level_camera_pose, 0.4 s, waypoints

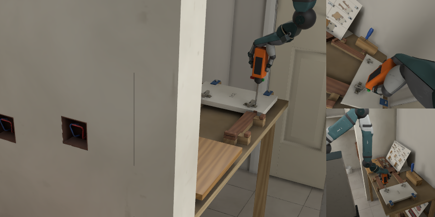R 355 635 1794, -12 99 1, -75 -9 66, 35, tips 10 19 124, 24 67 125, 8 70 126. Base. Camera 825, 1 41 91, 100 -2 0
R589659699488599501425491566035t500500500i500500500m500500500 B500500500

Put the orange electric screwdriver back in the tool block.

R588654698488599500425491566020t509541486i497479493m498478491
